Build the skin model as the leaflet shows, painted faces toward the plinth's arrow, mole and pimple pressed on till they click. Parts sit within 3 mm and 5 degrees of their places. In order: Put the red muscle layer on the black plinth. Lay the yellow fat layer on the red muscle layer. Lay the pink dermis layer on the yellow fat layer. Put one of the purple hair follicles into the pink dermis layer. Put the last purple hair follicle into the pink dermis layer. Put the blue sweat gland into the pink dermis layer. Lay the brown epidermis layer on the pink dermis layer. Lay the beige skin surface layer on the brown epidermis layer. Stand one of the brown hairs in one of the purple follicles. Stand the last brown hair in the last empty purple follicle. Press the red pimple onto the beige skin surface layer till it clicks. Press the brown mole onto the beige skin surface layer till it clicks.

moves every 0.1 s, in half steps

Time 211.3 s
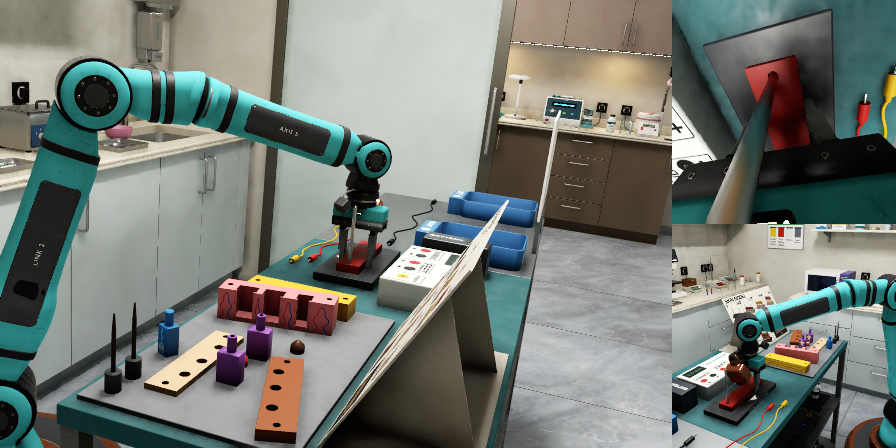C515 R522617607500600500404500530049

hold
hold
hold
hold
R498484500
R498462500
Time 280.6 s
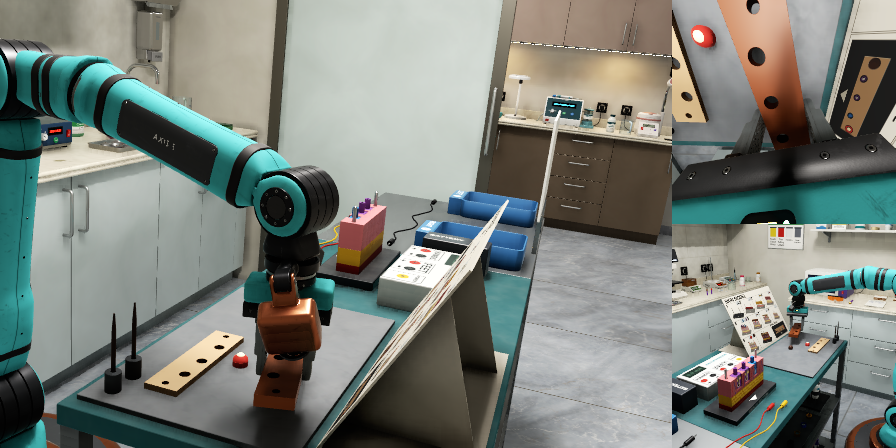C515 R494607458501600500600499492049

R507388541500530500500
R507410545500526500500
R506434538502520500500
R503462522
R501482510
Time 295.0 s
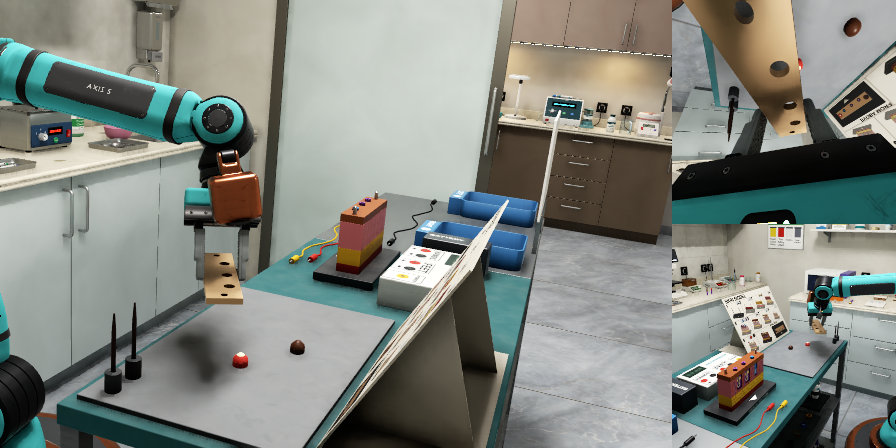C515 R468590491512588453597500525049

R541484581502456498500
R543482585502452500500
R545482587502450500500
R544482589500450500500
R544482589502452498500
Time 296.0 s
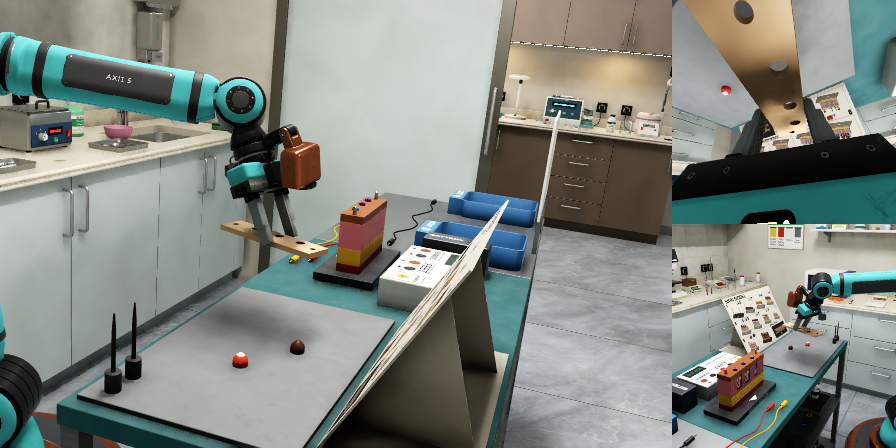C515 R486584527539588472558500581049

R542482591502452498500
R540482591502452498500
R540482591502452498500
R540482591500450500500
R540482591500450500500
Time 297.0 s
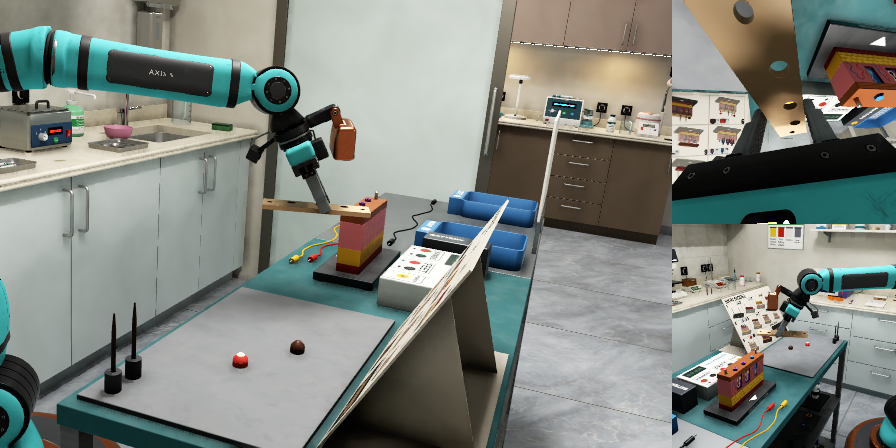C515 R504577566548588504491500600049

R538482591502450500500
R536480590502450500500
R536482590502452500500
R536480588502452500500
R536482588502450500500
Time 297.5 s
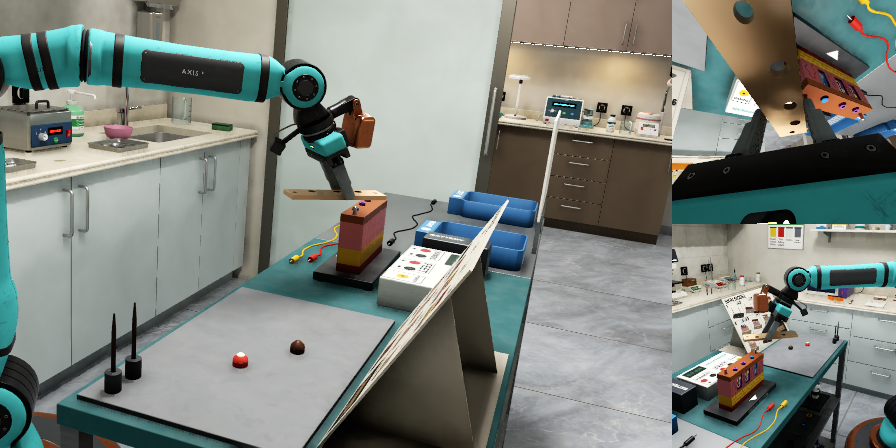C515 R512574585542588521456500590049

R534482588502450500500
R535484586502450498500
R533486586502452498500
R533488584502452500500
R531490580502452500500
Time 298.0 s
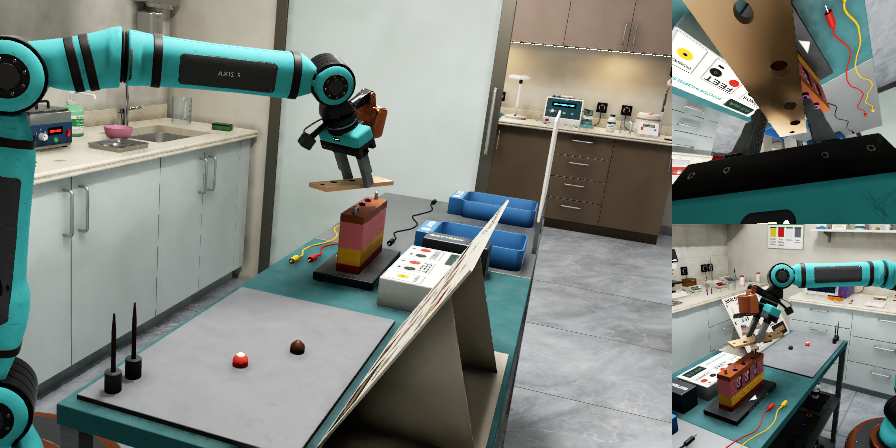C515 R519571604533588535427500569049

R529496576502450500500
R526502570500450500500
R520512561500452500500
R515522549502456500500
R508530531502468500500
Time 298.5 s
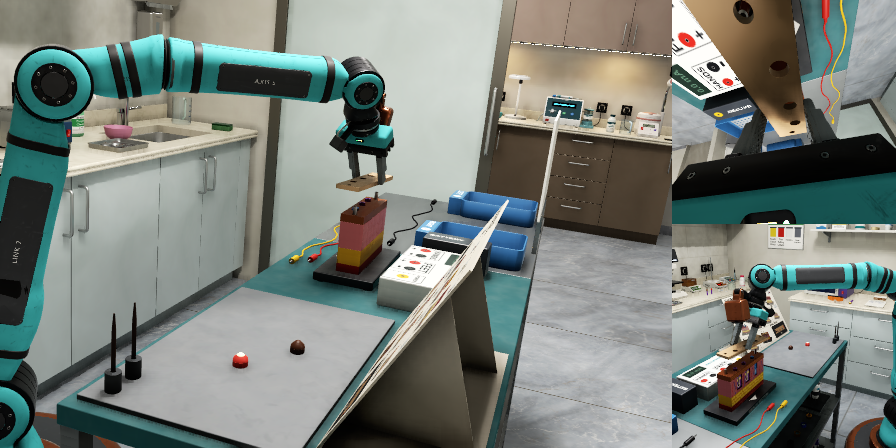C515 R525573618518588544408500539049

R501534514502480500500
R498526504
hold
hold
hold
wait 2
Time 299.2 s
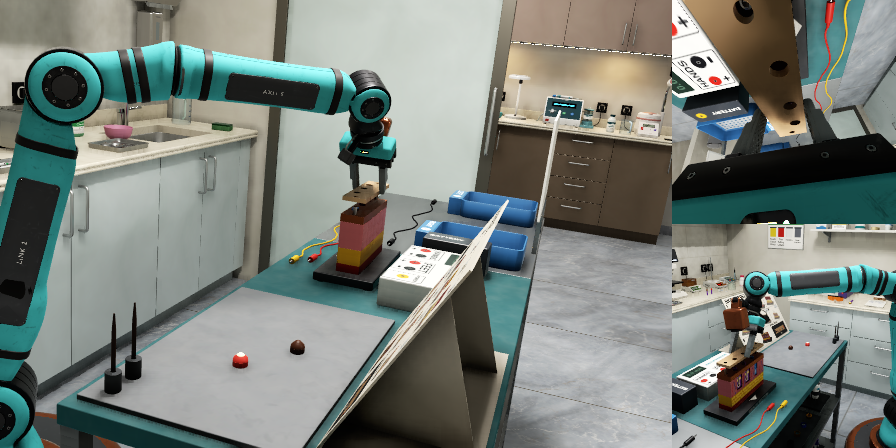C515 R526578620514588546405499531049

hold
R496494498
hold
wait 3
R498506500
R498514500
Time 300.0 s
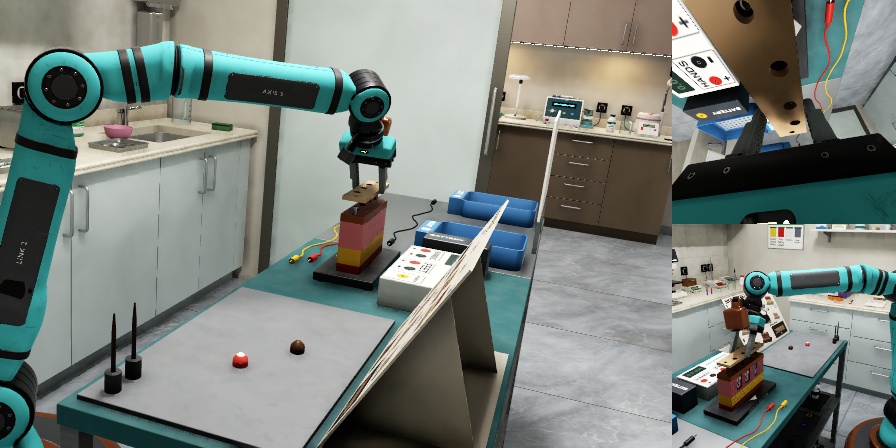C515 R526578620514588546405499531049

R498520500
R498518500498500498500
R498516500
R496516500
R496518500
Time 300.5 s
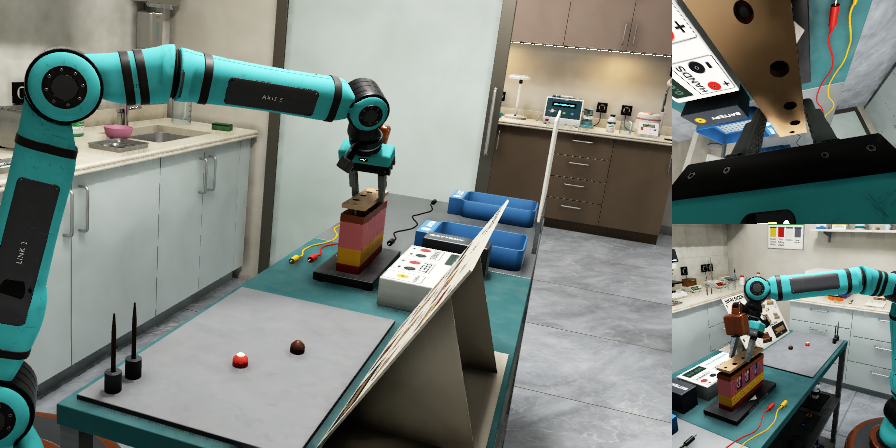C515 R526583620515588545405500531049

R496516498
R498510498
R498504498
hold
hold
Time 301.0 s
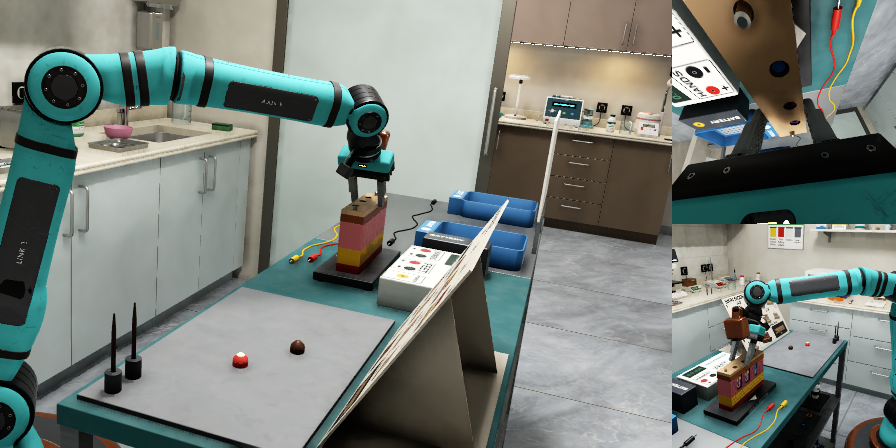C515 R526585620515588545405500531049

R496498500500500500514
R496498500500500500513
hold
hold
R498492498
R498472498
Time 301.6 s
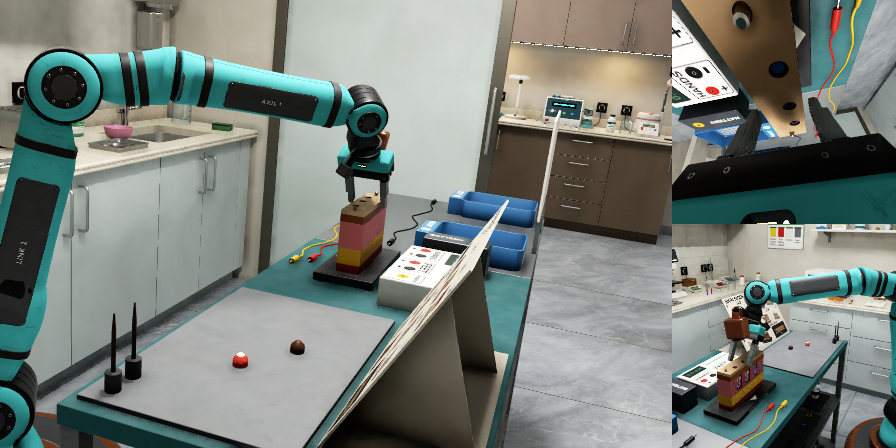C515 R526585620515588545405500531062

R494448494500502500500
R480434465500510500500
R460434431500520500462
R444452400500526500500
R433474386500528500500
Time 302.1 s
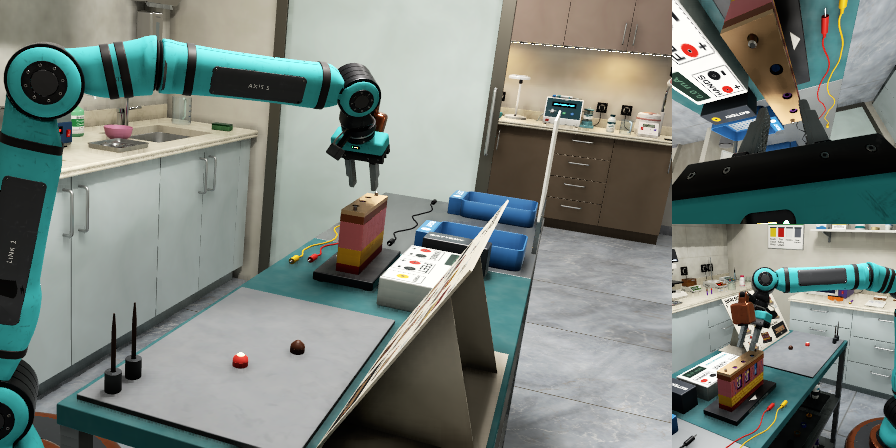C515 R521574611519588544408500539028

R432492377500526500500
R430502375500526500500
R428506375498524500500
R428508375498524500500
R428508375498524500500
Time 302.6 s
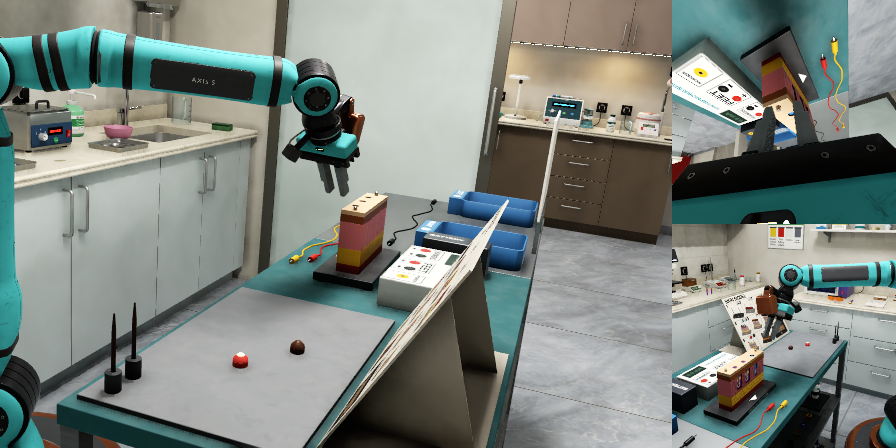C515 R507575585527588540417500556024

R428508373500524500500
R428508373498524500500
R428508373498526500500
R428508373498526500500
R430508373498526500500
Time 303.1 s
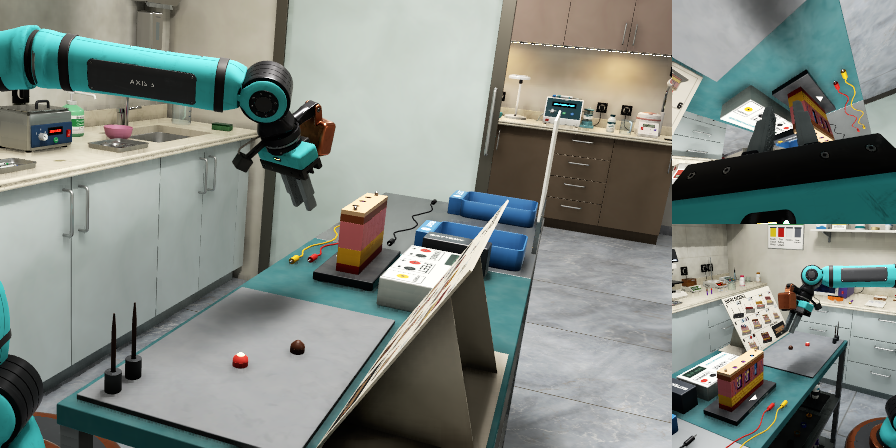C515 R492577558534587535428500570024

R430508375498524502500
R430508375498524502500
R428508375498524500500
R428508373498524500500
R428510373498524500500
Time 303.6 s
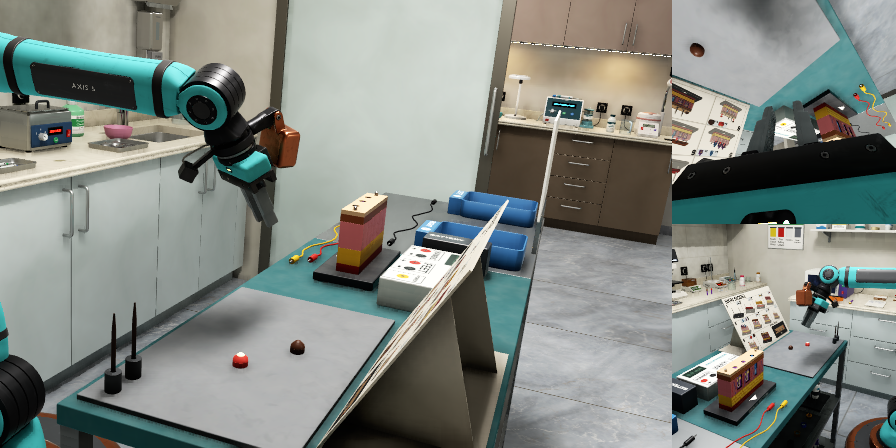C515 R477579531539587529442500581024

R430508373498524502500
R430510373498526502500
R430508373498526502500
R428510373498524500500
R428510373498524500500
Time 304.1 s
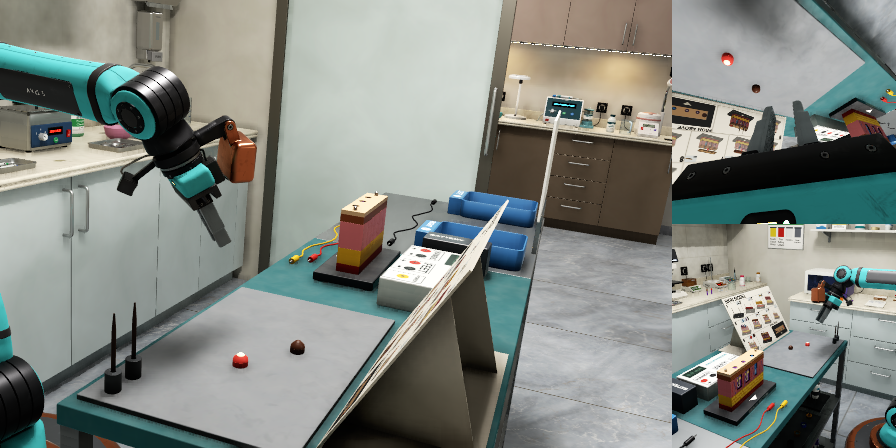C515 R463581504544587521457499590024

R428510373498524502500
R428512373498526502500
R430518375498526502500
R433524382498526502500
R446528404498522502500
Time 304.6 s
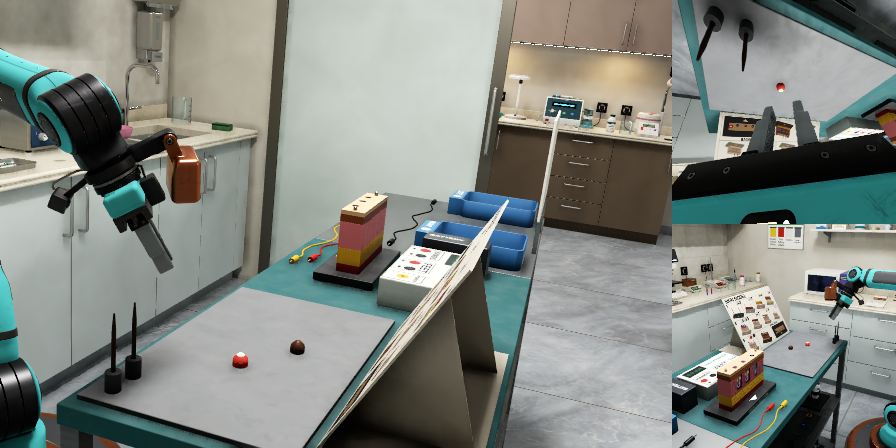C515 R448584478547587513475499597024

R460530431498518502500
R478522461
R489512481
R496502494498502500500
hold
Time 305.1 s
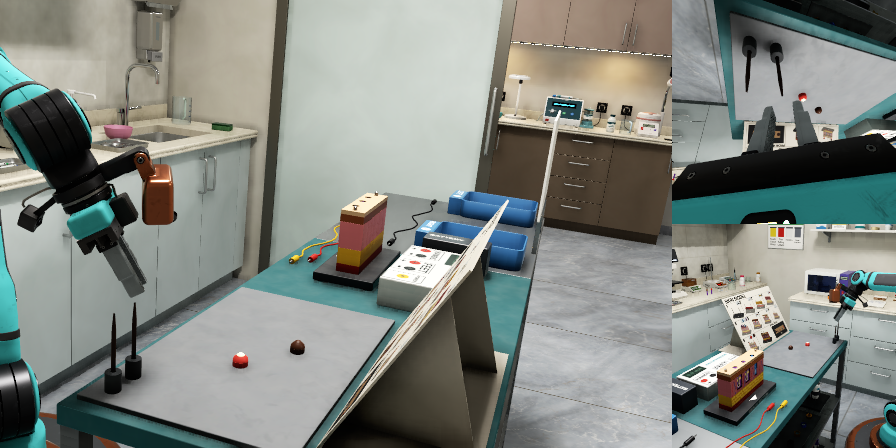C515 R443589468547588509482500598024

R498498502
hold
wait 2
R500500502
hold
hold
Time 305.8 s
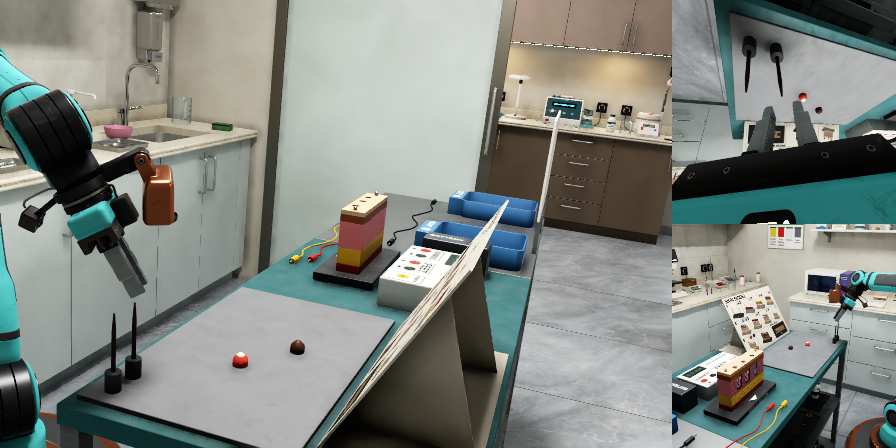C515 R443589469547588508483500598024

hold
R498518502
R496542502
R496568502
R498580500
R498574502
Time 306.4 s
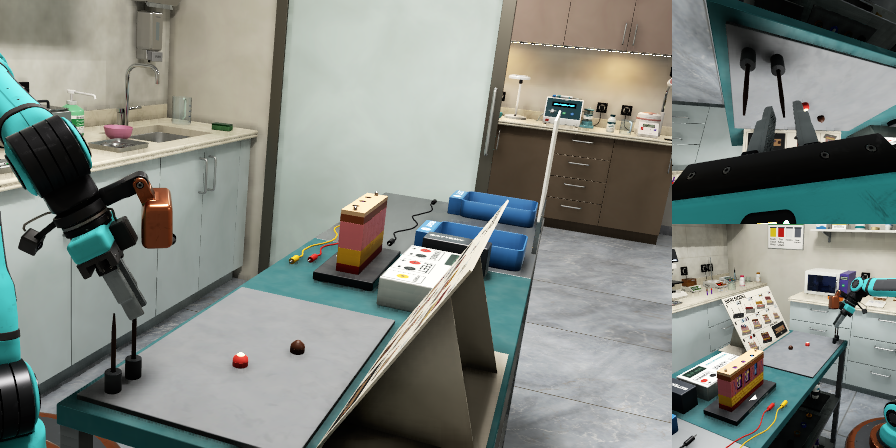C515 R443599469548588508483500598024

R498556502
R498532502
hold
R498502500
R498498500500500500476
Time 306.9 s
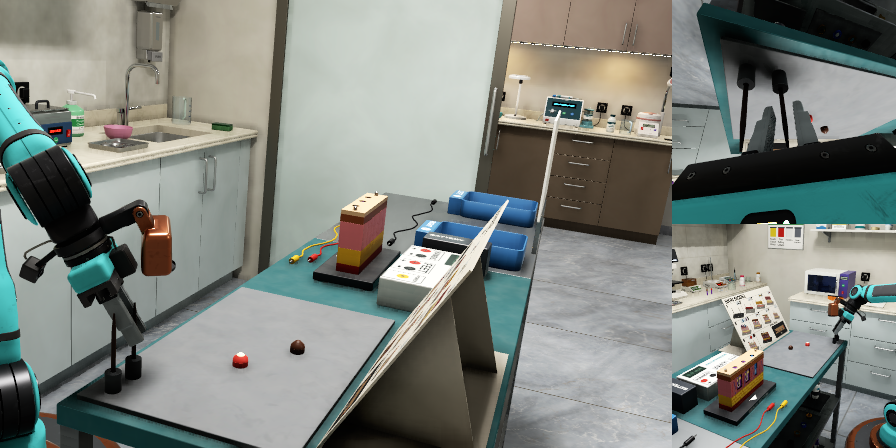C515 R443607469548588508483500598024

hold
hold
R498498502
R498494502
R498478502
R498454502
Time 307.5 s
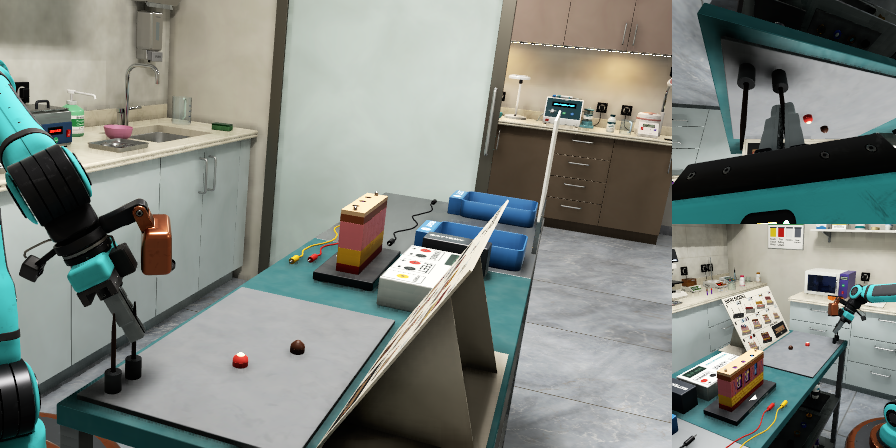C515 R443606469547588508483500598004

R500422504
R503396510
R512386525
R518390537
R519412541
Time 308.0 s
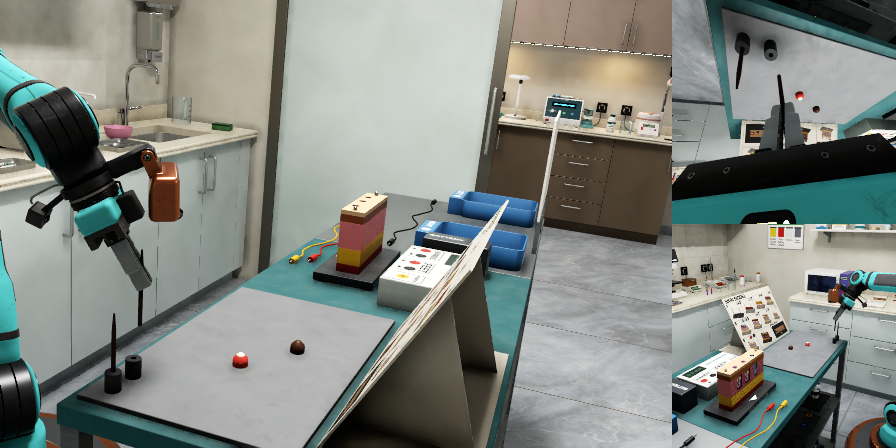C515 R445586472547588508483500599004

R516434535502502500500
R509462523
R503482510
R500494504
hold
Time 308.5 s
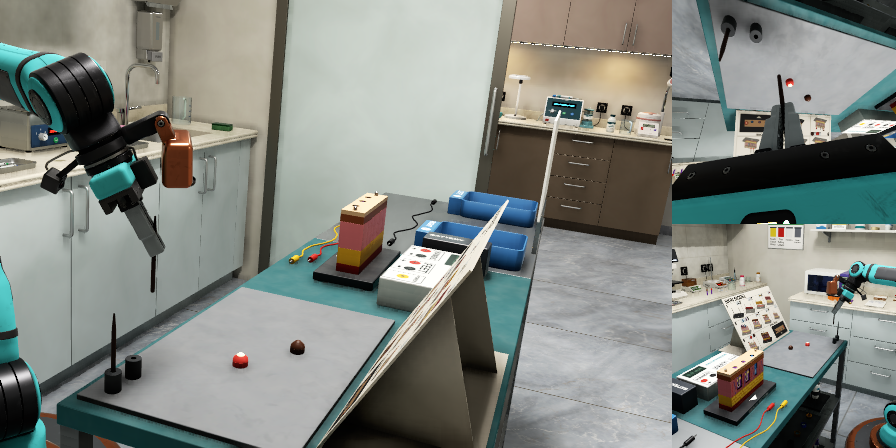C515 R447578476547588508484499599004

hold
R511496523498498498500
R523492548
R539486581
R552482601
R559480616
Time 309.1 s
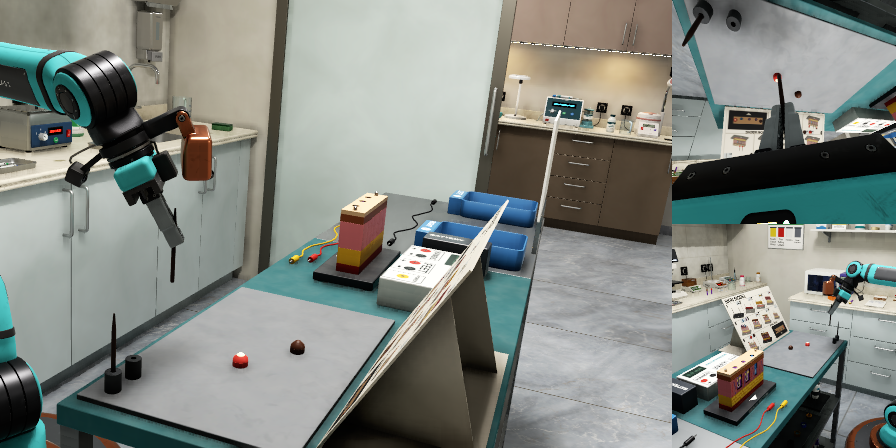C515 R453576487547588507483501599004

R562480624
R564478626
R564478626
R564478626
R564480626
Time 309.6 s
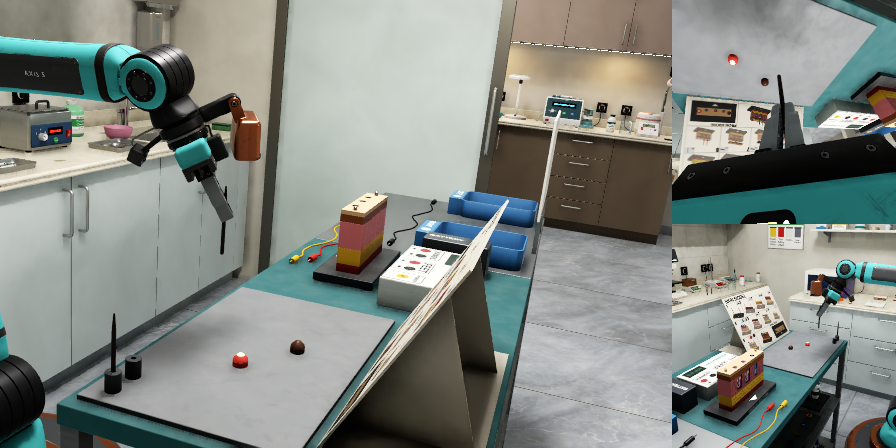C515 R467572513547588507483501599004

R566480626
R566480626
R566480628
R564480628
R564478628
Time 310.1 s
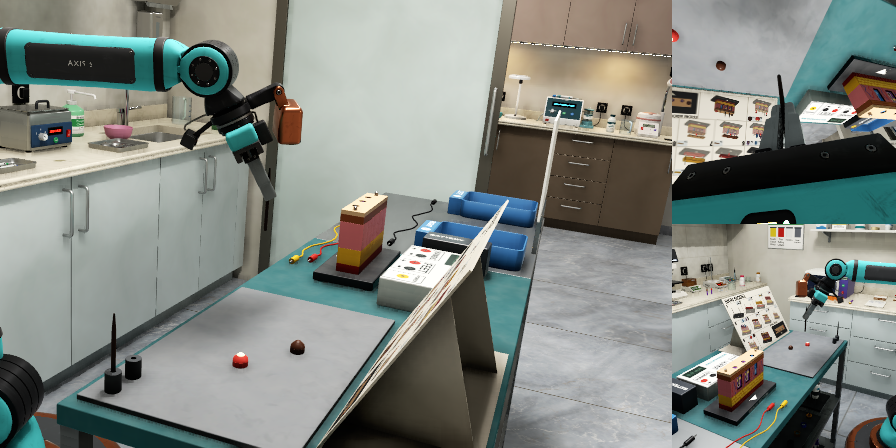C515 R481569540548588507483501599004

R564480626
R566480626
R566480626
R566480626
R564480626
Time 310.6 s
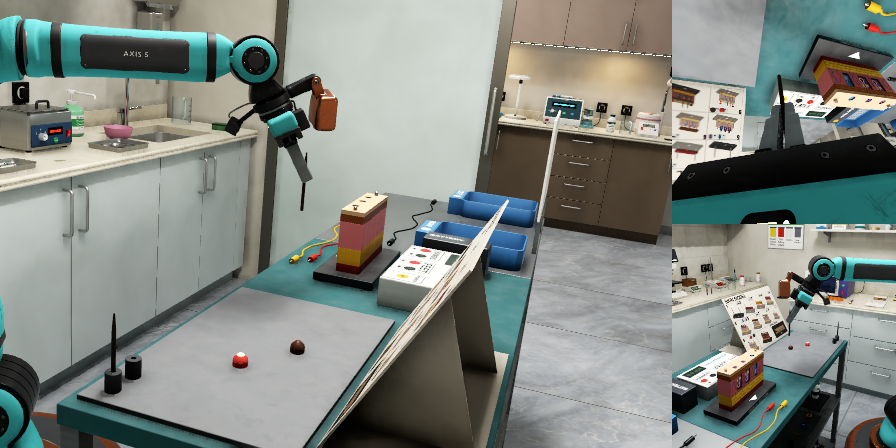C515 R495565567548588507483501599004

R564480626
R564480626
R564480626
R564480624
R564480624
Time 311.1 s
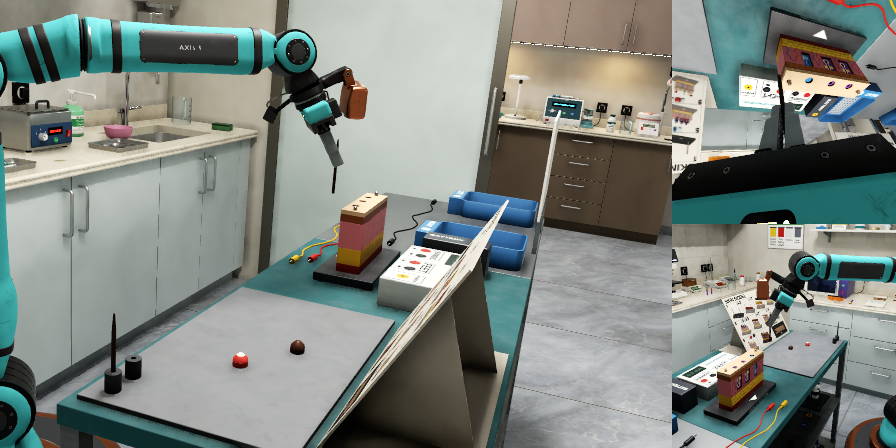C515 R509561594548588507483501599004

R564480624
R564484624
R562490622
R559506618
R553520608
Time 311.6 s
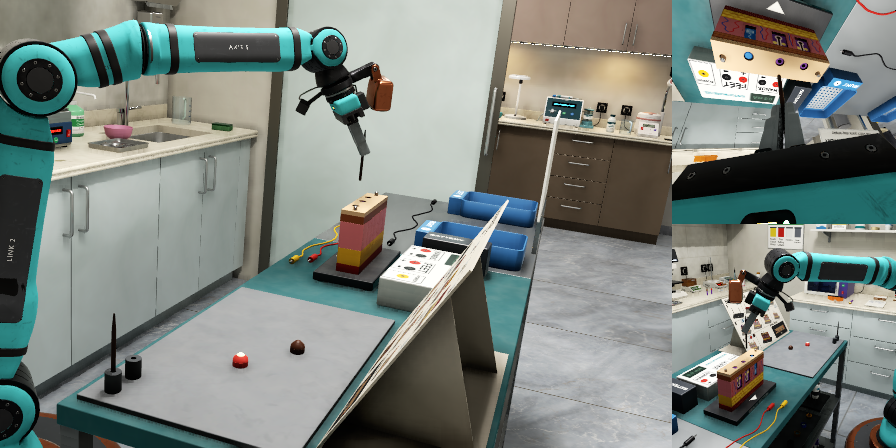C515 R523559620548588507483501599004

R537536577
R520542539
R503530512
R498514502
hold
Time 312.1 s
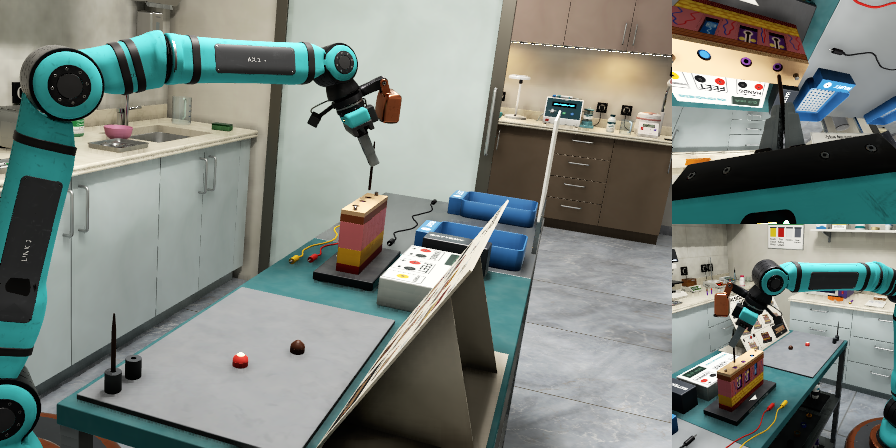C515 R528566630548587508483500599004

R498500500
hold
hold
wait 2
R496496496
hold
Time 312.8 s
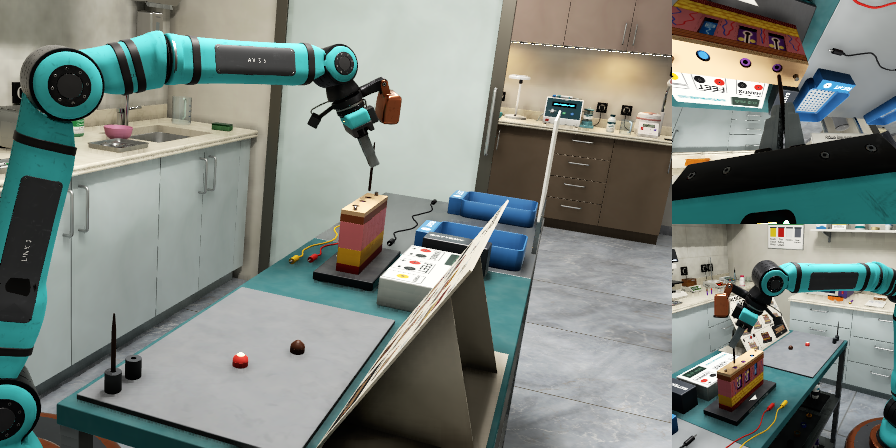C515 R528566630548587508483500599004

hold
hold
hold
R496508500
R496518500
R496524498
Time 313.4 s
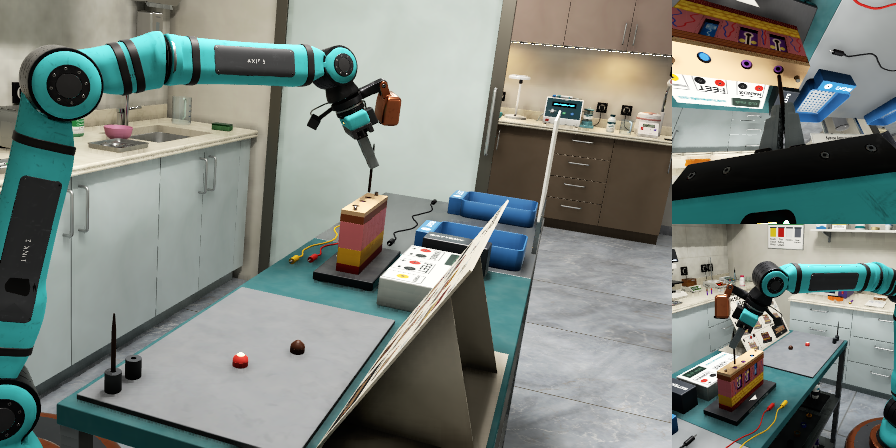C515 R528567630548587508483500599004

R498522498
R498520498
R498524500
R496538500
R496548500
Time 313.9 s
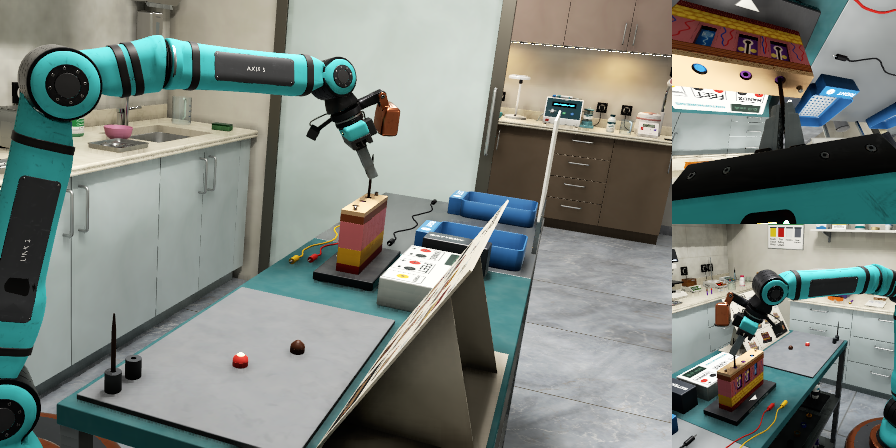C515 R528574630548587508483501599004

R496548500
R498538500
R496522498
hold
R496500498
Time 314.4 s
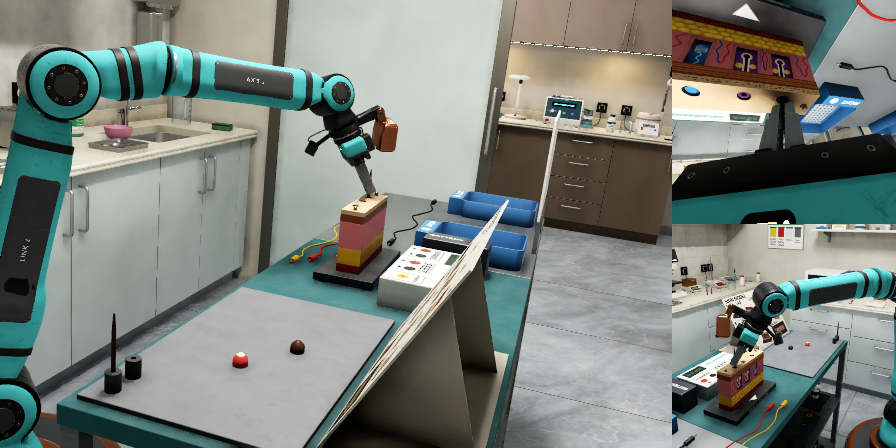C515 R527581629548587508483500599004

hold
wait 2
R498498500502500500514
hold
hold
R498496500500500500500
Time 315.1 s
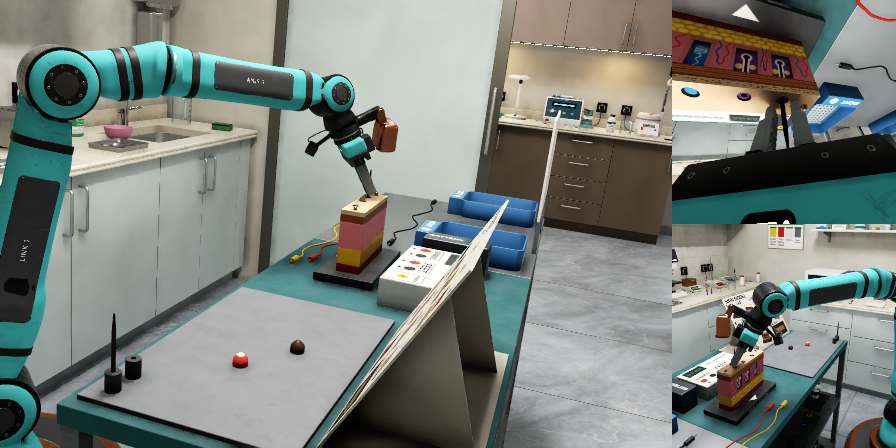C515 R528582629548587509483500599018

R496492500
R498474500
R496448498
R496412498
R494388494
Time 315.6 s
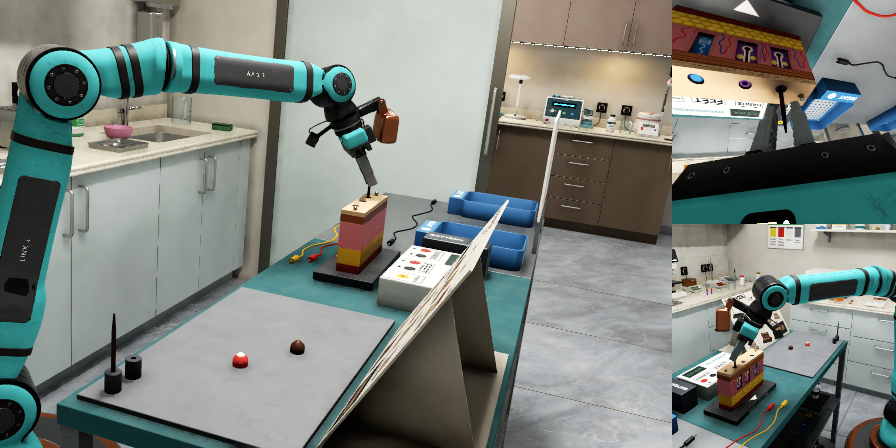C515 R527575629548588508483500599018

R486380475500502500500
R473388452500502500505
R457414421500502500500
R444444400500502500500
R437478386
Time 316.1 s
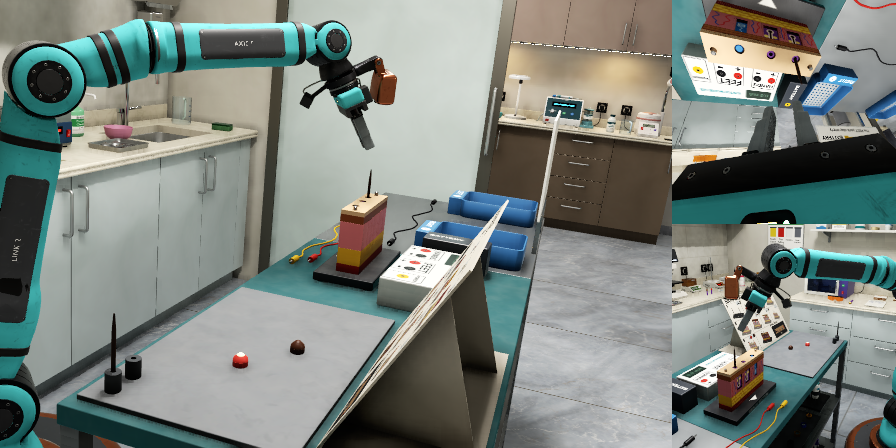C515 R522554618547588508484500599023

R435498382500502500500
R436512380
R436518380500504500500
R436520380
R436522380
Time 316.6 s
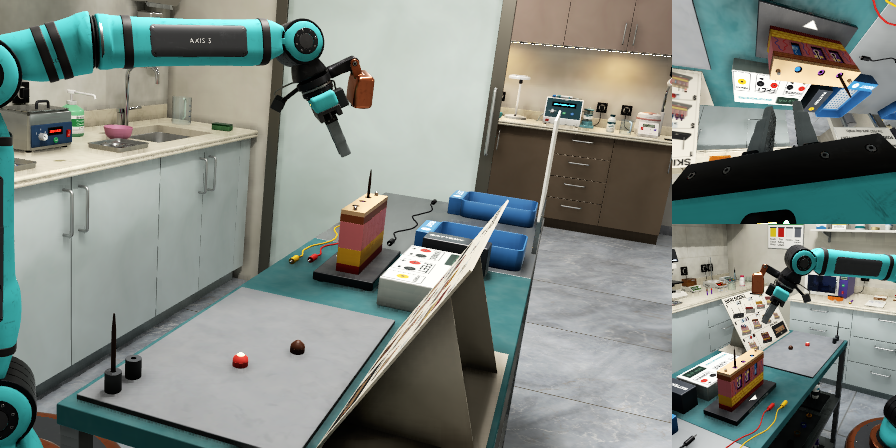C515 R509556593548588508486499599023

R434522380498502500500
R434522380
R434520380498502500500
R436520380
R436522380
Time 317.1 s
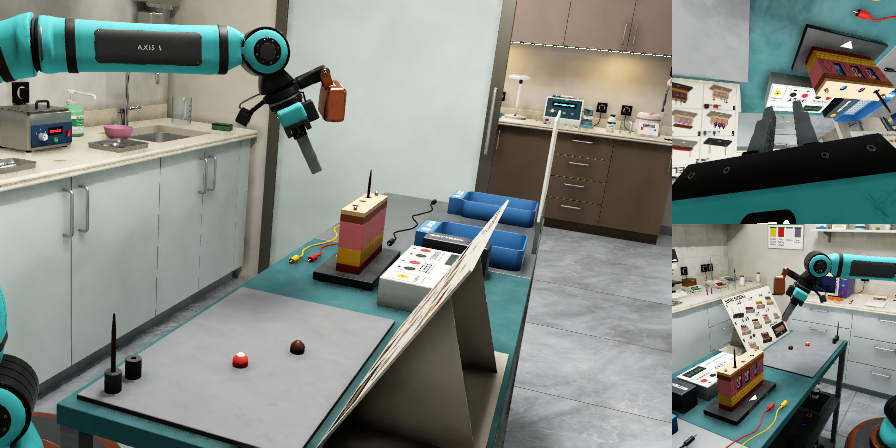C515 R496562567548587507486500599023

R435522382500504502500
R435522382
R435520382
R436522380498502500500
R436522380
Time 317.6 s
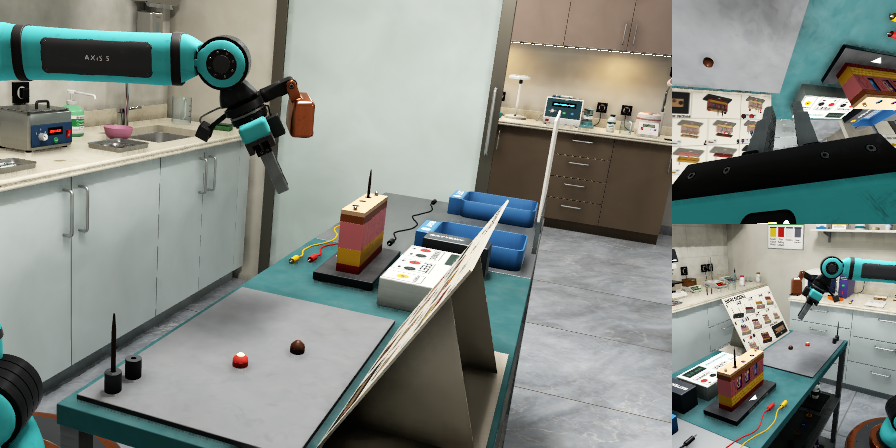C515 R482567542548588507488499599023

R435522382498502500500
R435522382
R435522382498504500500
R436522380
R438522380
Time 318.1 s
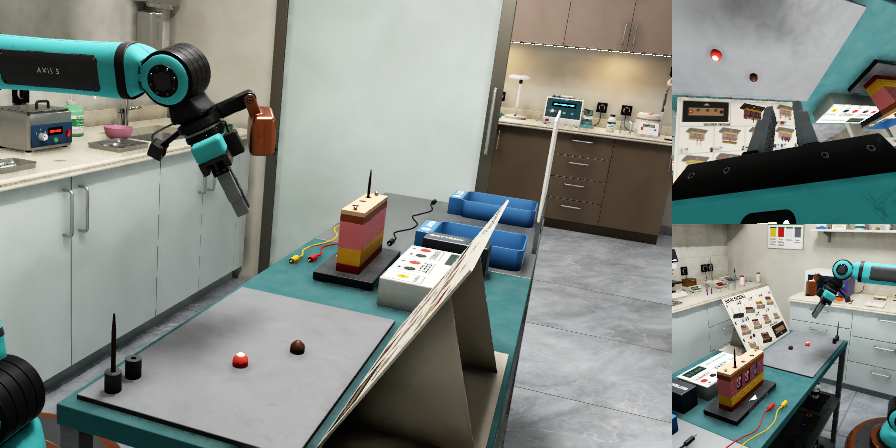C515 R469572516548587506489499599023

R438522380498502502500
R438522380
R438522380498502502500
R438522380
R438524380498504502500
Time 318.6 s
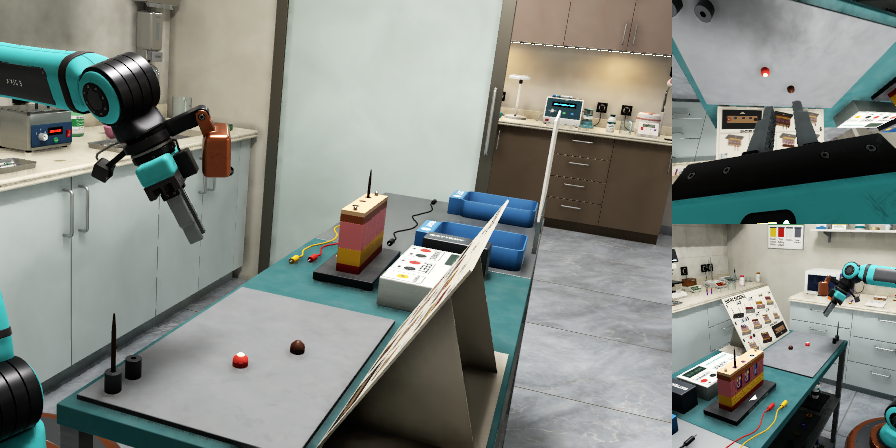C515 R456577491548587506490499599023

R438526380
R438528380
R437532384
R441536390498502502500
R454538411
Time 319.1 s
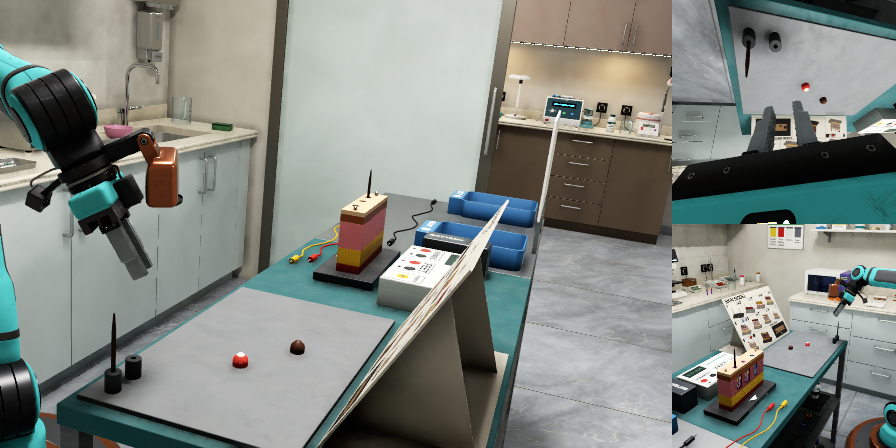C515 R443584466548588505491499600023

R468536438
R482526467500502502500
hold
hold
hold
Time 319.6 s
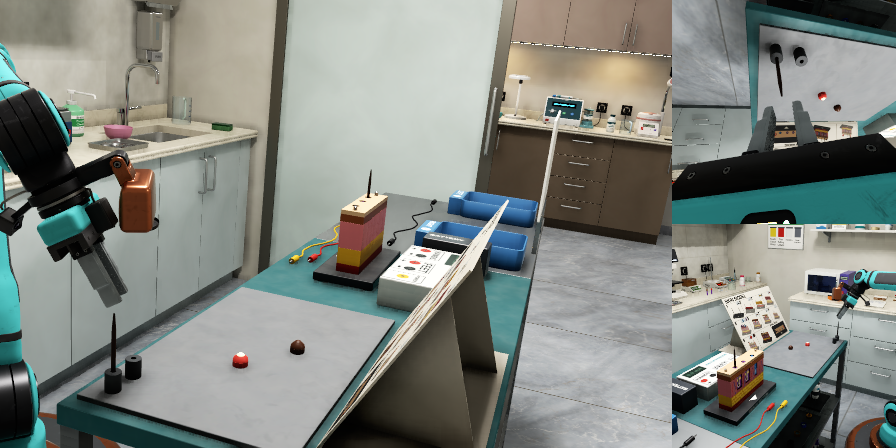C515 R439589458547588504493499600023

hold
R498498500
hold
R498500502
R500500502
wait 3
R498520502498500498500
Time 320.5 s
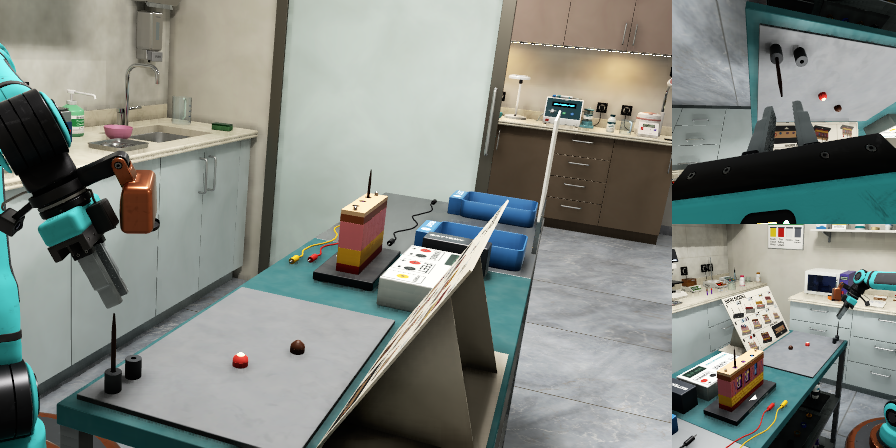C515 R439589458547588504493500600023

R498542502
R498568502
R498580500
R500574500
R498556500
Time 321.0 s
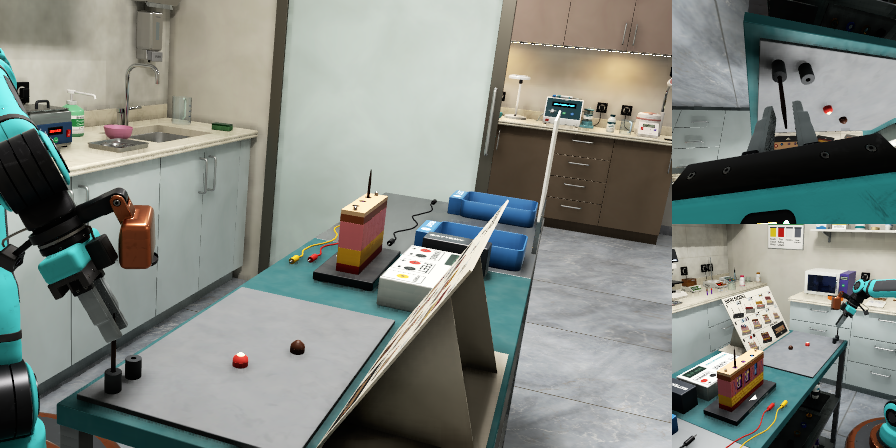C515 R439602458548588503493500600023

R498532502
hold
hold
R498500502500498500476
hold
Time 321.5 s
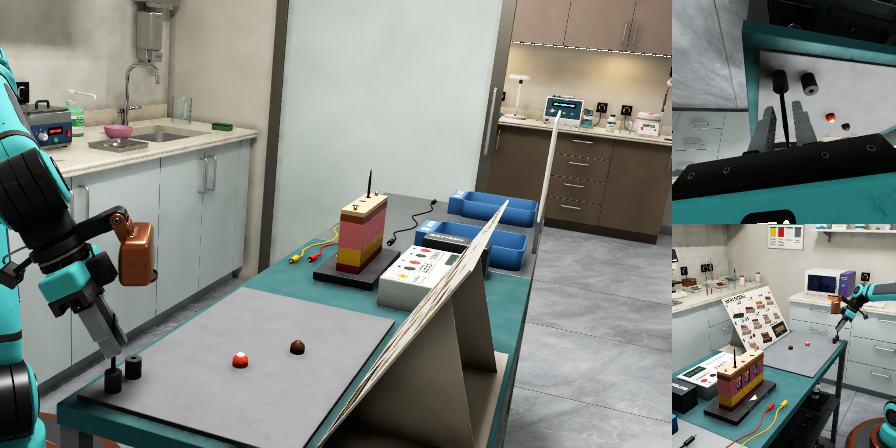C515 R439606458548588503492500600013

hold
hold
R498494500
R498478500
R500454502
R502422506
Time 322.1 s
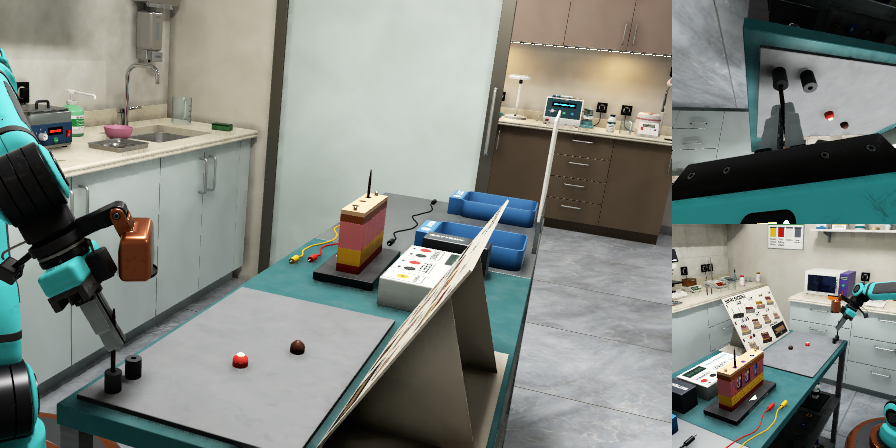C515 R439604458548588504492500600004

R505396512500498500500
R510386525500496500500
R518390539500494500500
R519412541500494500500
R516434535500494498500
